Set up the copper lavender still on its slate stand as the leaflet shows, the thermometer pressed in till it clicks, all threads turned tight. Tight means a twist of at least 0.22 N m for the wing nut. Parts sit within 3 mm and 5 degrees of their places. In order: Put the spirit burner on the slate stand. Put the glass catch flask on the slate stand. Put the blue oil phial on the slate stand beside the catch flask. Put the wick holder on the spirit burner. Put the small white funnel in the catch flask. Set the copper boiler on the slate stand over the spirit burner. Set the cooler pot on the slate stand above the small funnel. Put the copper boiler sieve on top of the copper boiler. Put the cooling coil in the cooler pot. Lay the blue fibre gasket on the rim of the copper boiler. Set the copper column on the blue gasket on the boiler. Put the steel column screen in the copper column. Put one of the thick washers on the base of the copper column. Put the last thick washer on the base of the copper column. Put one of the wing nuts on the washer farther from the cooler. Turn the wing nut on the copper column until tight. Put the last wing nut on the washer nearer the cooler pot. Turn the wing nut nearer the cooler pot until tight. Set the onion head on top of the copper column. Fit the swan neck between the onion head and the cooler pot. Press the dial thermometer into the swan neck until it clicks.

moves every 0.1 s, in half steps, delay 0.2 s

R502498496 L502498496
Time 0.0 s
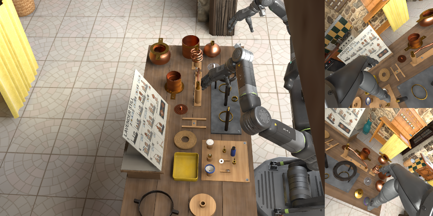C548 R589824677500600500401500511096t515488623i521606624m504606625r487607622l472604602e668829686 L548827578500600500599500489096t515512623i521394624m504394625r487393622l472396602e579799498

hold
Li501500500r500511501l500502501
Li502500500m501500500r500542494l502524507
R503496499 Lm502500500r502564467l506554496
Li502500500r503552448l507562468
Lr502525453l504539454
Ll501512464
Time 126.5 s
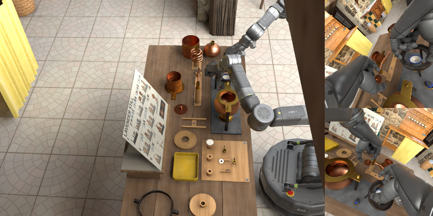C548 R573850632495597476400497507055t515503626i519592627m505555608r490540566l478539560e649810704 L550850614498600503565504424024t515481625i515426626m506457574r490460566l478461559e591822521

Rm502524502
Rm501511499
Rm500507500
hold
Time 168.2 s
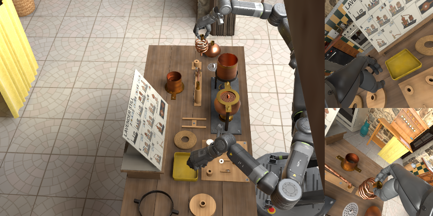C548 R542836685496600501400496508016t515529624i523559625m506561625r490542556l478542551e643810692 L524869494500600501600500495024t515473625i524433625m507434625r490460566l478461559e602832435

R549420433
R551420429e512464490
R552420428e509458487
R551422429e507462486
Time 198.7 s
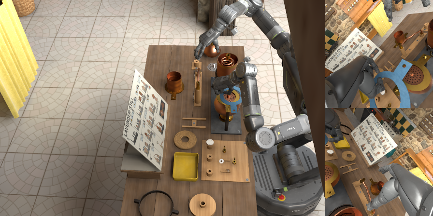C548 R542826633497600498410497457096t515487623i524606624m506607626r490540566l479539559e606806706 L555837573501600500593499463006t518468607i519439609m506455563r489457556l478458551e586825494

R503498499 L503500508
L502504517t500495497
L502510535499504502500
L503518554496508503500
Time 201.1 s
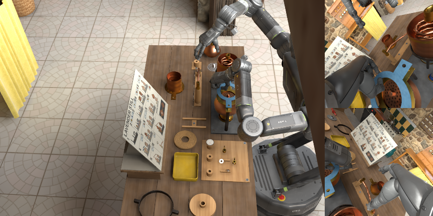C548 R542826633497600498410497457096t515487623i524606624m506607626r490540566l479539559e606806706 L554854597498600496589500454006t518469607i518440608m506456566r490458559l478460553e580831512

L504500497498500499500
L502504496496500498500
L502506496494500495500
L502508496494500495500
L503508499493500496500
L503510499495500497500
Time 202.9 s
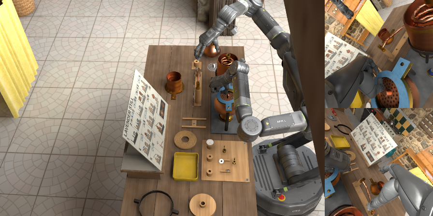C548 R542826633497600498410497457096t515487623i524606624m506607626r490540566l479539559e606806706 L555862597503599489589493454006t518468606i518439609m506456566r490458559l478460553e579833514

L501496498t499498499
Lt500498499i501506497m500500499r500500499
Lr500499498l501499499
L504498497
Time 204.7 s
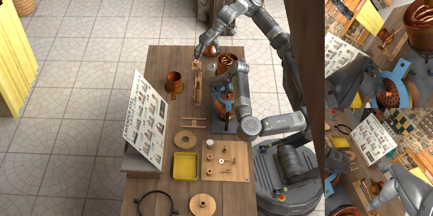C548 R542826633497600498410497457096t515487623i524606624m506607626r490540566l479539559e606806706 L555861597503599489589493455006t517469607i518440608m506456567r490459559l478459553e579832514

Lt500496497m500500498r500499498l500500499
L503498499t500495497i501507496m500500497l500500498
Li501508496m500499498r500499498
L503500499497500501500m500499498
L503500499496500500500t500497497i501506497l500499499
L503500499496500500500t500498498i501505498m500500501l501500500
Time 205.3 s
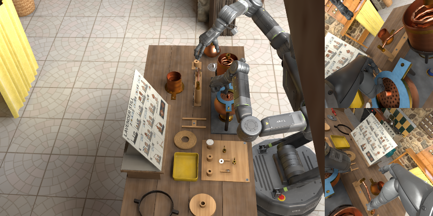C548 R542826633497600498410497457096t515487623i524606624m506607626r490540566l479539559e606806706 L555861597503599489589493454006t517469607i518440608m506455564r490457557l478459552e579832515

L501500498496500500500m500501502r500501501l501500501
L501500498495500502500m500501503r500501502l501501502
L503500499r500501502
hold
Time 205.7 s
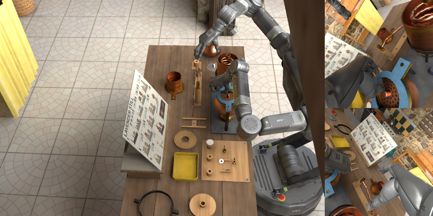C548 R542826633497600498410497457096t515487623i524606624m506607626r490540566l479539559e606806706 L555862597502599485589491455006t517469607i518440609m506456565r490458557l479459552e579831516

hold
hold
L502500496497500501500
L502500496496500500500
L503500499493500501500
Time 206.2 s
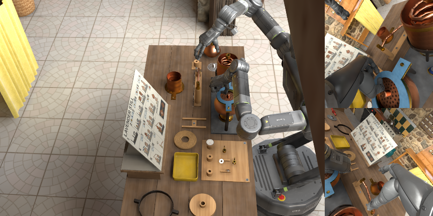C548 R542826633497600498410497457096t515487623i524606624m506607626r490540566l479539559e606806706 L555862597502599484589491455006t517469607i518440609m506456566r490458559l479459553e579831516

L503502499493500501500
L503502499495500502500
L501502498496500500500
hold
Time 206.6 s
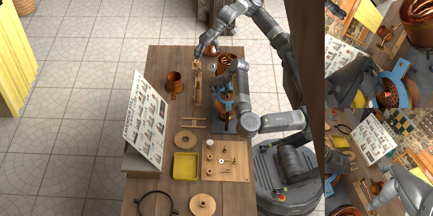C548 R542826633497600498410497457096t515487623i524606624m506607626r490540566l479539559e606806706 L555863597502598480589489455006t517469607i518440609m506456566r490458559l479459553e578830518

L504500497
L504500497
hold
Lm500500501r500500501l500500501
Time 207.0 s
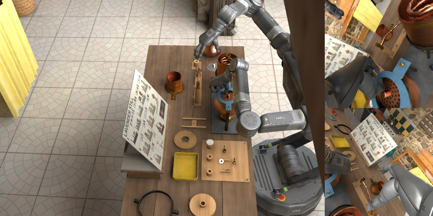C548 R542826633497600498410497457096t515487623i524606624m506607626r490540566l479539559e606806706 L555863597502598478589488455006t517469607i518440608m506456566r490458559l479459553e578830519

hold
Lt500497498i501506497m500500499r500500499l500500499
Lt500498499i501503499m500500499r500500499l500500499
Lt500500499i500501500
Lt500501500i500499500
Lt500502500i500498500
Lt500503501i500497500
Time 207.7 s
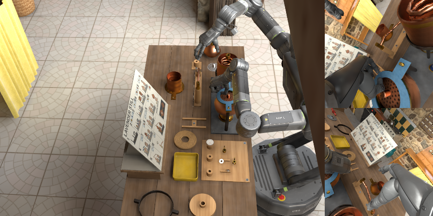C548 R542826633497600498410497457096t515487623i524606624m506607626r490540566l479539559e606806706 L555863597502598478589488455006t518469607i518440608m506456566r490458558l478459553e578830519

Lt500504501
Lt500504500
Lt500504500
Lt500504500
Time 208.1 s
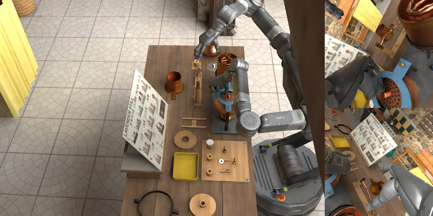C548 R542826634498600498410497457096t515487623i524606624m506607626r490540566l479539559e606806706 L555863597502598478589488455009t517470607i518437608m506456566r490458558l478459553e578830519

Lt500504501
Lt500505501
L504498497t500505502
hold
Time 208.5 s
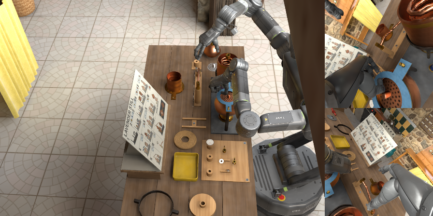C548 R542826634498600498410497457096t515487623i524606624m506607626r490540566l479539559e606806706 L555863597502598478589488455009t517471606i518437608m506456566r490458558l478459553e578830519

hold
L500488500t500505501
R504496497 L494476503
L486462506
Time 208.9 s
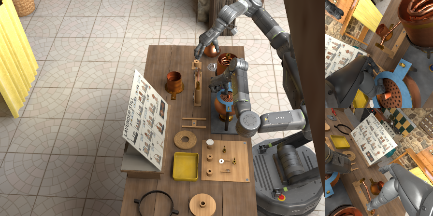C548 R542826633497600498410497457096t515487623i524606624m506607626r490540566l479539559e606806706 L554862597502597478589488455013t517475607i518437608m506456566r490458558l478459553e578830519

L479456500t500497500i499499500m500501504r500500502l501501503
L478466473499498502500t500495499m500500506l501501504e507460479
L481484438498496504500m500500506r500503504e513464446
R502498496 L485502408498492504500t500497499m500500505r500502504l500500503e518490419
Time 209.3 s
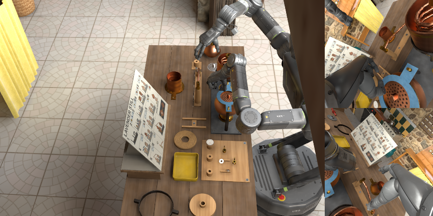C548 R542826634497600498410497457096t515487623i524606624m506607626r490540566l479539559e606806706 L550855595502597477589488456011t517473607i517436608m506456570r490458560l479460556e579824519

R502500496 L491518393498490504500m500500502e521514412
R494506503 L493528388497490505500m500500502r500500502l500500502e527522410
R480514512 L495532389495488504500i500500499r500500502e532522413
R461530522 L495534389495486506500
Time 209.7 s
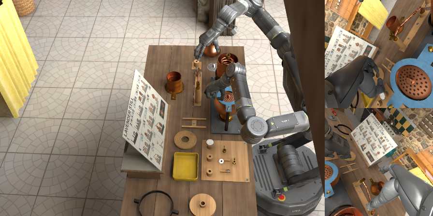C548 R541827633497600498410497457096t515487623i524606624m506607626r490540566l479539559e606807706 L548859576500597476592490462009t517471606i517435608m506457573r490460564l479460558e583825501

R445544532 L498536393495486506500l500500501
R433558537 L499538394495486506500r500499501
R424568541 L499538391495484506500
R423576539 L499540391495484506500
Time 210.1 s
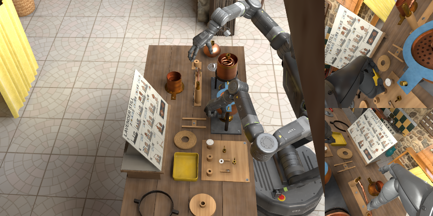C548 R530836640498600498410497457096t515487623i524606624m506607626r490540566l479539559e604811707 L547867553499596473596493471009t517470606i518435608m506457574r490460565l478461559e592830483

R426580538 L499542391495486506500
R428582534501502503500e480522492 L500544392495486506500
R432584530 L499546394495486504500
R436586527 L498552400495488504500
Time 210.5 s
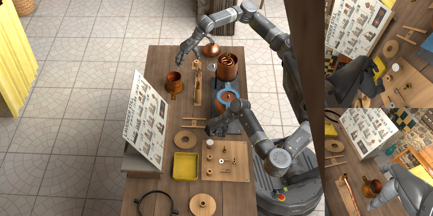C548 R514853648498600498410497457096t515487623i524606624m506607626r490540566l479539559e599817706 L546876530497595469598497482009t517470606i518435608m506457574r490460566l478461560e605836469

R442586524 L498554409497490505500
R451576520 L501554426498492504500
R462562512 L502548445498494504500
R474542507 L501538469
